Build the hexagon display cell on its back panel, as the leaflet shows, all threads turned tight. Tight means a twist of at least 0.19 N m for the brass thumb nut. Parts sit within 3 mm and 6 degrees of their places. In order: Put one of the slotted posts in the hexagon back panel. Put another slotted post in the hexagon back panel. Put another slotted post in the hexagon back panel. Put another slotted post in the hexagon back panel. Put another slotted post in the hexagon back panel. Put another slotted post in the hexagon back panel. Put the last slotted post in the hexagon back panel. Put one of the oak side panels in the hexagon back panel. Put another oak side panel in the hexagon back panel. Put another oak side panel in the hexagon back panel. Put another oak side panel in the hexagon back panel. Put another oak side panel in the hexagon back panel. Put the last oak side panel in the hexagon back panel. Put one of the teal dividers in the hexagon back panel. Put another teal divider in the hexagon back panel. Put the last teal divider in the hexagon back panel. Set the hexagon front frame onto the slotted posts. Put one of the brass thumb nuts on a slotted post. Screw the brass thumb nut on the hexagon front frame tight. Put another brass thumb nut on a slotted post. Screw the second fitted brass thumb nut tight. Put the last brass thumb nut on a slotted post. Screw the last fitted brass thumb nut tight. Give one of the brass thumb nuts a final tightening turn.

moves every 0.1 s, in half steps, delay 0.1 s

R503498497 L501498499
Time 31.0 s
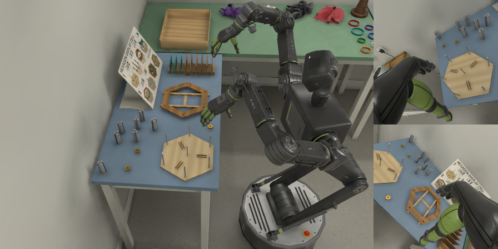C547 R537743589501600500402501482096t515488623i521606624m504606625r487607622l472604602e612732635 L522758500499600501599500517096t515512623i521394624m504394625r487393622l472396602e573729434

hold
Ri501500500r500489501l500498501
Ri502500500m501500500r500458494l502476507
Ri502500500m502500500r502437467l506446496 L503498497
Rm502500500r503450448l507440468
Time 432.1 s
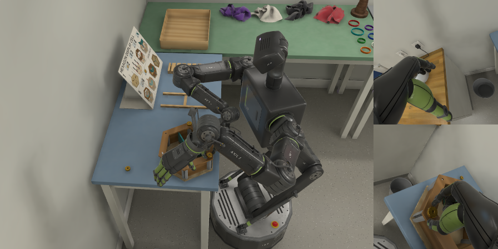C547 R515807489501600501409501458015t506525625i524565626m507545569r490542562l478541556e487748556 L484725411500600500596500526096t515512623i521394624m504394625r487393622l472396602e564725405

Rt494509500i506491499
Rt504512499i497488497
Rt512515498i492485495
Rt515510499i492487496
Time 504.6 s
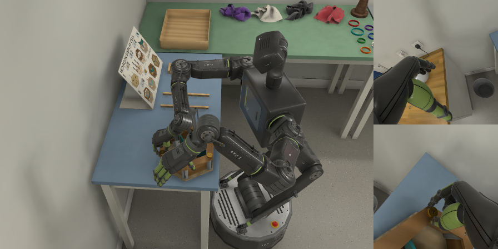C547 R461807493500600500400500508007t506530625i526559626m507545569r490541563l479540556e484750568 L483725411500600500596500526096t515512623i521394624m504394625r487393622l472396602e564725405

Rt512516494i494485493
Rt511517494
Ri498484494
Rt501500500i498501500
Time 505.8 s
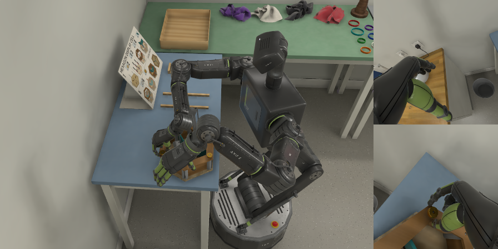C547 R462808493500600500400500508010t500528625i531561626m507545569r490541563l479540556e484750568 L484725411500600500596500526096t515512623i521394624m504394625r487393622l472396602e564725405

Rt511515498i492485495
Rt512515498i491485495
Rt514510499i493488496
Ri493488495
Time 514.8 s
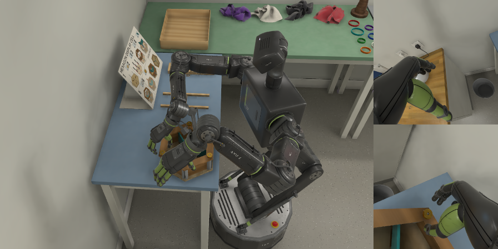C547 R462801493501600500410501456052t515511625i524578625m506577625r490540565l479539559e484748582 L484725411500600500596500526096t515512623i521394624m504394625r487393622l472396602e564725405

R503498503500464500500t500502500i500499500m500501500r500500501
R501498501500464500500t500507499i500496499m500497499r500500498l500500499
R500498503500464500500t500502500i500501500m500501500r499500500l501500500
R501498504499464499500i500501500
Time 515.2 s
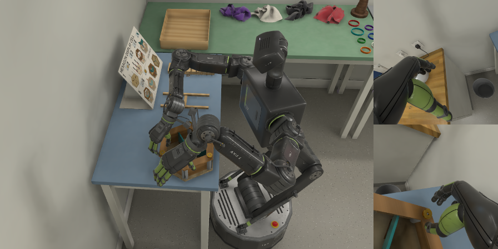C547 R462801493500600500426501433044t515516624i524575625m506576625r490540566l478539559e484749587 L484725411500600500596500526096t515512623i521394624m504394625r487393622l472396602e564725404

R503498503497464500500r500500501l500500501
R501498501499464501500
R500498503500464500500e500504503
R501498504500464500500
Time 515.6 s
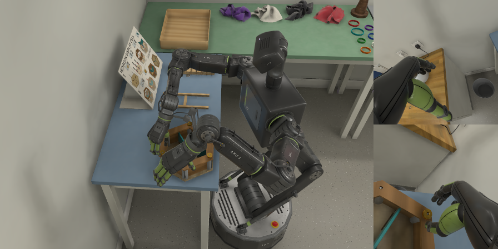C547 R462801493500600500447500415044t515517625i524576625m506577625r490540566l478539560e485751590 L484725411500600500596500526096t515512623i521394624m504394625r487393622l472396602e564725404

R503498503500464500500
R503500503500462500500
R503498503499462501500
R503498503499464501500
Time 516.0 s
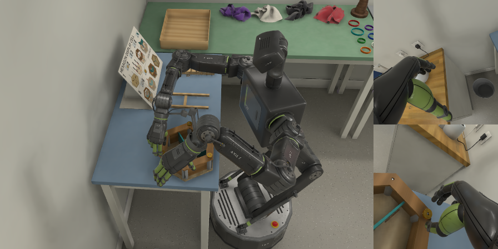C547 R462801493501600500472500404044t515517625i524576625m506577625r490540566l478539560e485753590 L484725411500600501596500526096t515512623i521394624m504394625r487393622l472396602e564725404

R501498501500464500500
R500498503500464500500
R503498503500464500500
R503498503500464500500
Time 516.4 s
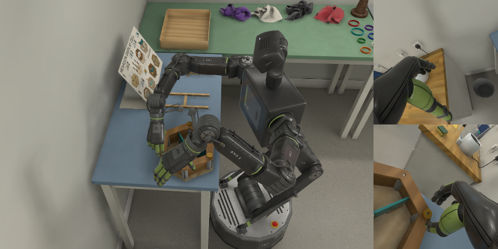C547 R462801493501600500499500400044t515517625i524576625m506577625r490540566l478539560e484757588 L484725411500600500596500526096t515512623i521394624m504394625r487393622l472396602e564725404

R501498504500462500500
R503498503500462500500e498502472
R501498501500464500500
R501498501500464500500
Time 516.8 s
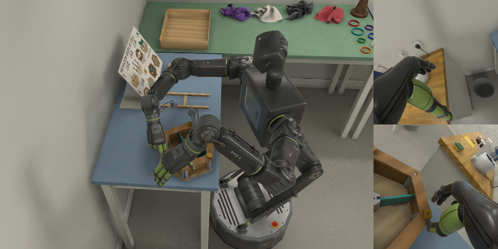C547 R462801493501600500527499404044t515517625i524576625m506577625r490540566l478539560e484759583 L484725411500600500596500526096t515512623i521394624m504394625r487393622l472396602e564725404

R501496501499466501500
R501500504501470501500
R501500504501474501500
R503500503500478500500
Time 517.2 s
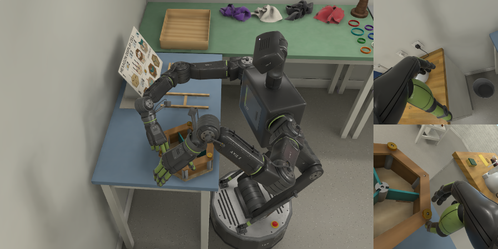C547 R462801493501600500551500414044t515517625i524576625m506577625r490540566l478539560e484760577 L484725411500600500596500526096t515512623i521394624m504394625r487393622l472396602e564725405

R503504503500486500500
R503512503500494500500
R500510503500498500500
R500504503
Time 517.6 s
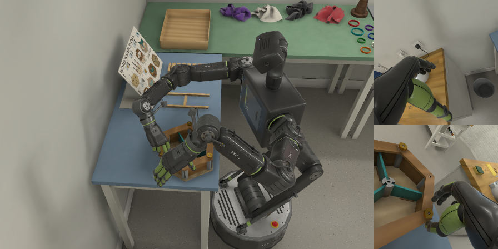C547 R462803493501600500560500420044t515517625i524576625m506577625r490540566l478539560e484761573 L484725411500600500596500526096t515512623i521394624m504394625r487393622l472396602e564725405

hold
hold
R501508501
R501518501
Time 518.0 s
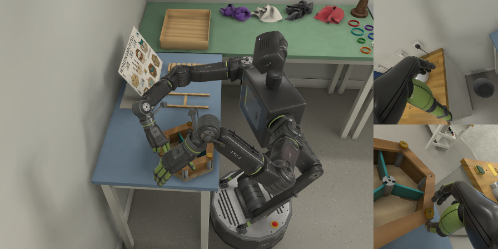C547 R462804493501600500560500420044t515517625i524576625m506577625r490540566l478539560e484762573 L484725411500600500596500526096t515512623i521394624m504394625r487393622l472396602e564725405

R501518501500498500500
R501512501
hold
hold
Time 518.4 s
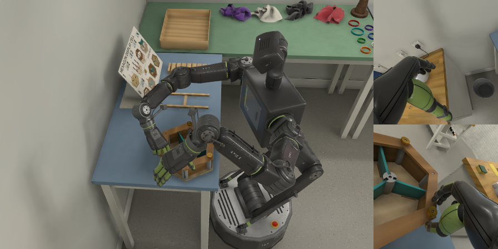C547 R462808493501600500561500421044t515517625i524576625m506577625r490540566l478539560e484764572 L483725411500600500596500526096t515512623i521394624m504394625r487393622l472396602e564725405

hold
R501498504t500506500i500495500m500495500
hold
Ri500495500m500495500
Rt500505500i500495500m500495500
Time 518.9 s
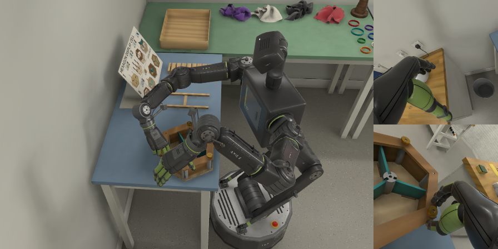C547 R462808493501600500561500421035t515522625i524572625m506573625r490540566l478539560e484764572 L484725411500600500596500526096t515512623i521394624m504394625r487393622l472396602e564725405

Rt500504500i500496500m500495500
Rt500505500i500495500m500495500
Rt500505500i500495500m500495500
Rt500505500i500495500m500495500
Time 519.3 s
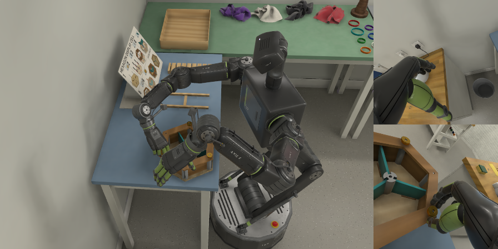C547 R462808493501600500561500421024t515527625i524566625m506567625r490540566l478539560e484764572 L484725411500600500596500526096t515512623i521394624m504394625r487393622l472396602e564725405

Rt500500499i500495500m500495500
Ri500501500m500495500
Rt500507498i499498499m500499499
Rt501514497i499495498m500497498r500500497l501500498
Rt501516497i499493499m500496498
Rt501513497i499493498m500495498r500500497l501500497
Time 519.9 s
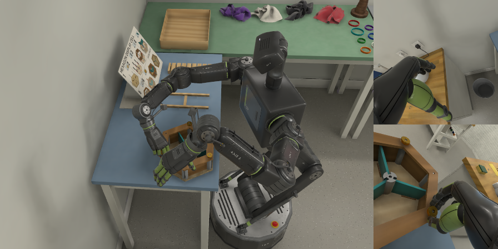C547 R462808493501600500561500421019t515530624i524564625m506563625r490540565l479539559e484764572 L484725411500600500596500526096t515512623i521394624m504394625r487393622l472396602e564725405

R501498501t501513497m500494498r500500497
Rr500500497l501500498
Rr500500497l500500498
Rt501514496r500500497l500500498
Rm500494497l500500498
Rt501515496i499492498r500501497l500501498
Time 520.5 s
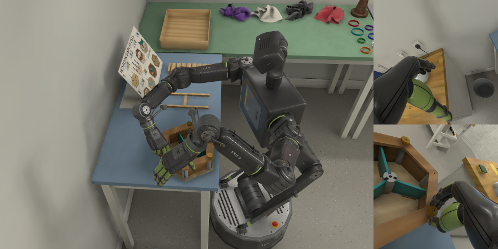C547 R462808493501600500561500421019t515530624i524564625m506563625r490540560l479539554e484764572 L484725411500600500596500526096t515512623i521394624m504394625r487393622l472396602e564725405

Rl500501498
Rl500501498
Rm499493497r499501499
Rt501516495l500501499
hold
Ri499491497r500502499
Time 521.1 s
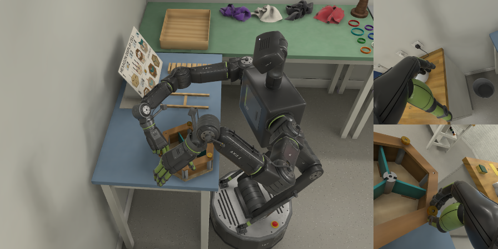C547 R462808493501600500561500421018t515530624i524564625m506563625r490542556l478541551e484764572 L484725411500600500596500526096t515512623i521394624m504394625r487393622l472396602e564725405

Rt501517495
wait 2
Rt502525491i498487496m500489495
Rt503530488i497485495m500487494
Ri497484495m499486494
R503498503500502500500m499486494
R501498501500512500500i497484494
R501498501500522500500
R501498501500528500500e498494524
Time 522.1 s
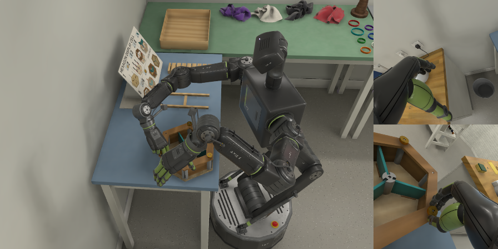C547 R462808493501600500558500419017t515530624i524563625m506562624r490543556l478542551e484764573 L484725411500600500596500526096t515512623i521394624m504394625r487393622l472396602e564725405

R501498501499528501500t505531487
R499498501499528501500
R499498501500526500500
R499498501500516500500
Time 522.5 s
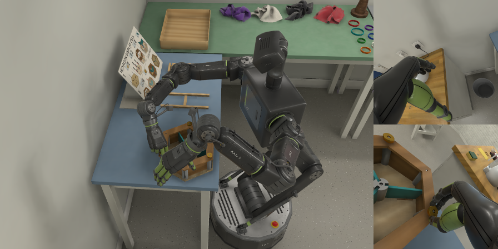C547 R462808493501600500540500408017t512531624i523563625m506562625r490543556l478542551e484763580 L484725411500600500596500526096t515512623i521394624m504394625r487393622l472396602e564725405

hold
R499498501499502501500
Rt509531487
hold
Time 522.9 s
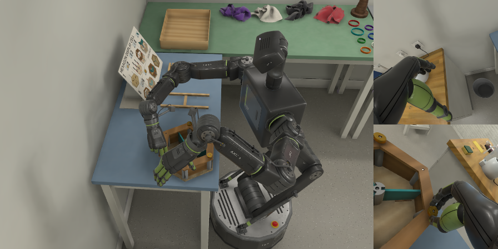C547 R462808493501600501534500406017t512531624i524563625m506562625r490543556l478542551e484763581 L484725411500600500596500526096t515512623i521394624m504394625r487393622l472396602e564725405

hold
R500498500500512500500
R500498500500522500500
R497498500500526500500
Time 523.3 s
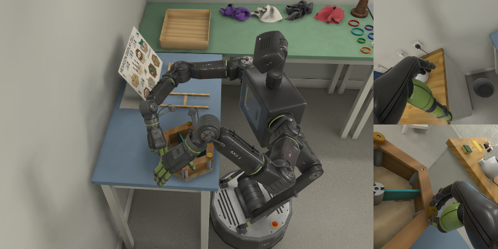C547 R462808493501600501531500405017t513531624i524563625m506562625r490543556l478542551e484763582 L484725411500600500596500526096t515512623i521394624m504394625r487393622l472396602e564725405

R497498500499524501500
R497498500499516501500
Rt510531487
hold
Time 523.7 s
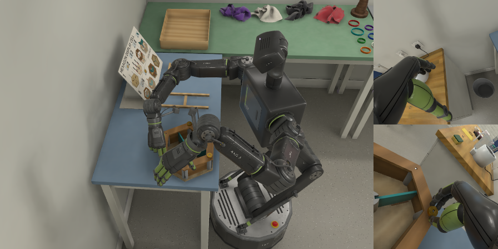C547 R462808493501600500516500401017t512531624i524563625m506562625r490543556l478542551e484762585 L484725411500600500596500526096t515512623i521394624m504394625r487393622l472396602e564725405

hold
hold
R499498501500510500500
R500498500500516500500
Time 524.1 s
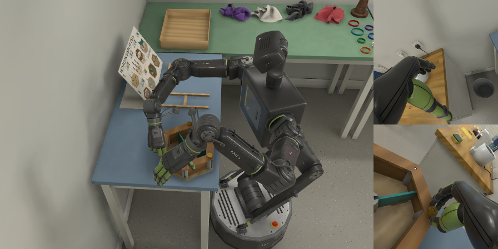C547 R462808493501600500515500401017t513531624i524563625m506562625r490543556l478542551e484762585 L484725411500600500596500526096t515512623i521394624m504394625r487393622l472396602e564725405

R500498500499520501500e500490508
R497498500499518501500
R497498500499512501500
hold
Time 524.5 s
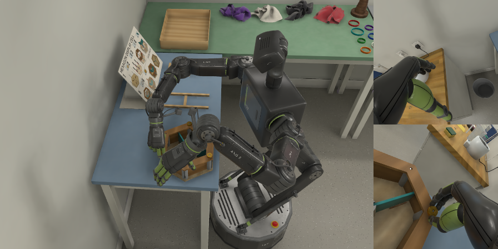C547 R462808493501600500504500400017t513531624i524563625m506562625r490543556l478542551e484760587 L484725411500600500596500526096t515512623i521394624m504394625r487393622l472396602e564725404

R499498499500502500500
hold
hold
R499498501500508500500t511532486i497484494
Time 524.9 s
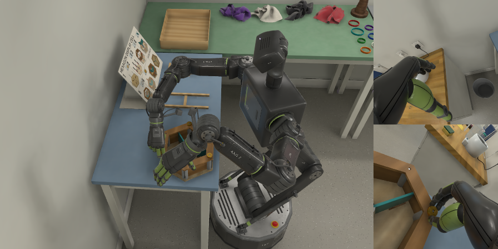C547 R462808493501600500502500400017t513530624i524563625m506562625r490543556l478542551e484760587 L484725411500600500596500526096t515512623i521394624m504394625r487393622l472396602e564725404

R499498501500512500500
R500498500499510501500
hold
hold
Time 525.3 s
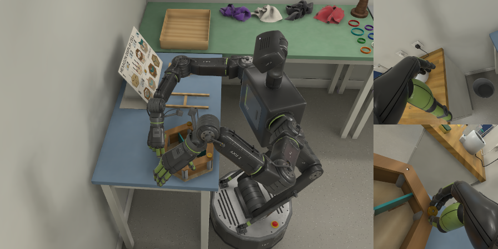C547 R462808493501600500496500400017t513531624i524563625m506562625r490543556l478542551e484760588 L484725411500600500596500526096t515512623i521394624m504394625r487393622l472396602e564725404

hold
hold
R499498501501486501500
R499498501501470501500
R500498500500466500500
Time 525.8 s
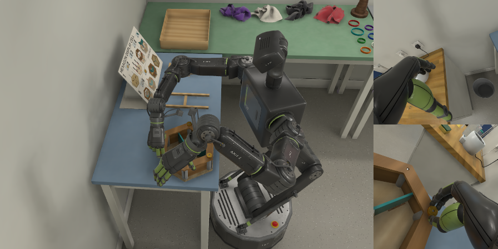C547 R461808493500600500501500400017t514531624i524563625m506562625r490543556l478542551e484760588 L484725411500600500596500526096t515512623i521394624m504394625r487393622l472396602e564725404

R501498501499470499500
R503498503500482500500
Rt506530487i497482493m500489495
hold
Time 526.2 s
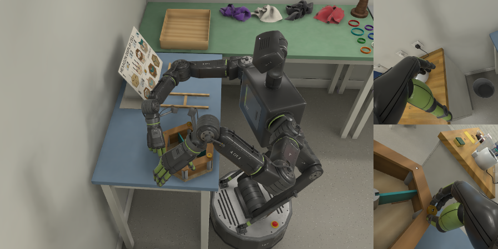C547 R461808493501600500522500402016t519531624i523564625m506561624r490543556l478542551e484762584 L483726410500600500596500526096t515512623i521394624m504394625r487393622l472396602e564725404

Rt504530487
Rt503523491i499486495m500492496
Rt501508498i500495499m500497499
Rt500499500i500501500m500501500
Rt501497500i499503500m500503500
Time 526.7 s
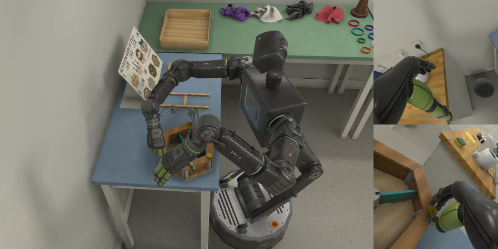C547 R461808493501600500522500402019t518530624i524565626m506562625r490543556l478542551e484762584 L484725410500600500596500526096t515512623i521394624m504394625r487393622l472396602e564725404

Rt501496500i499505500m500505500
Rt499486500i500514500m500515500r500498504l500500503
Rt498488500i500510500m501514500r500499503l500499503
Rt497492500i501505500m501508501r500498507l501498506
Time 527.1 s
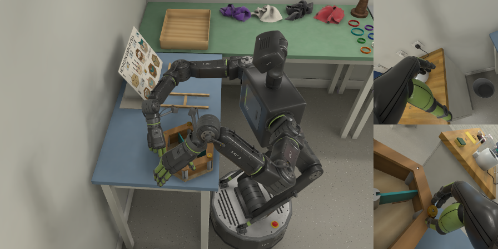C547 R461808493501600501522500402038t518521625i523575626m506572625r490542558l478541553e484762584 L484725411500600500596500526096t515512623i521394624m504394625r487393622l472396602e564725404

Rt498498500r500500504
Rr500500504l500500503
Rr500500502l500500502
Rr500500502
hold
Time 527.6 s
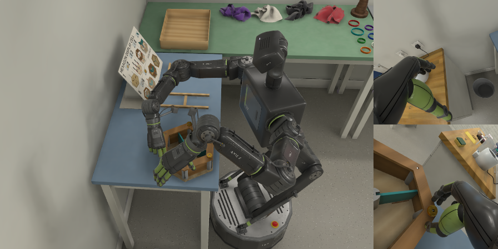C547 R461808493501600501522500402046t516516625i524577626m507577626r490541564l478540559e484762584 L484725411500600500596500526096t515512623i521394624m504394625r487393622l472396602e564725404

Rr500499501l500500501
R501494501r500499501
R501478501e500486500
R504462507500498500500e499474501
R519456529500492500500
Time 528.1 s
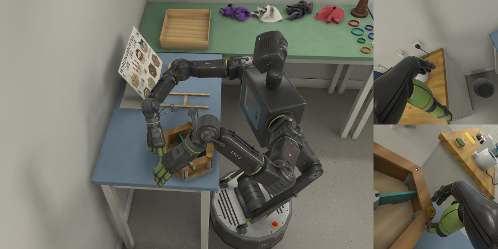C547 R461805493500600500522500402046t516516625i524577626m507577626r490540566l478540559e484761584 L483726411500600500596500526096t515512623i521394624m504394625r487393622l472396602e564725404

R536460551500482500500
R548470570500476500500
R557482582500470500500
R562492587500468500500
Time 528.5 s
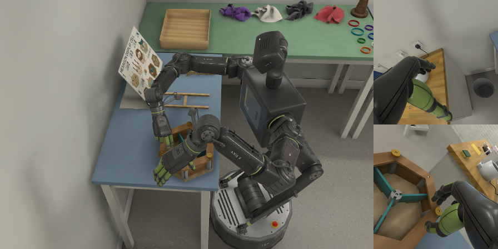C547 R469798504500600500535500406046t516516625i524577626m507577626r490540566l478540559e485758593 L484725411500600501596500526096t515512623i521394624m504394625r487393622l472396602e564725405

R562496587501468499500e522506568
R562498587501468499500e524502565
R562500584500468497500e527506563
R558504577500470497500e529510558
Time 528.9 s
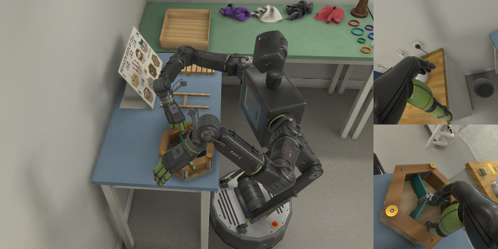C547 R484797525500600500559500419046t516516625i524577626m507577626r490540566l478540559e491759612 L484725411500600501596500526096t515512623i521394624m504394625r487393622l472396602e564725404

R550506569501474499500e525504546
R537514553501480499500
R526522536501486499500
R515524519
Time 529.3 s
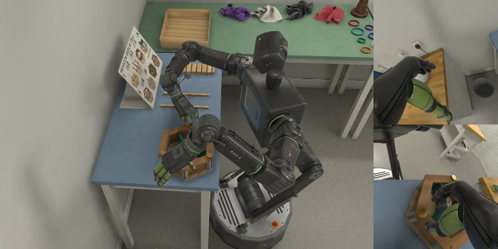C547 R492799536500600500570500428046t516516625i524577626m507577626r490540566l478540559e496760620 L484725411500600500596500526096t515512623i521394624m504394625r487393622l472396602e564725405

R506522509
R501512501
hold
hold
